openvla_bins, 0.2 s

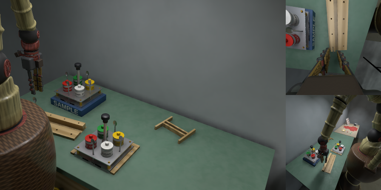R -524 -30 1425, -8 86 50, -33 45 -83, 27. Base. Camera 896, 8 -86 -50

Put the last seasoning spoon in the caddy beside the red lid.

123 132 134 128 128 128 52 128 128 128
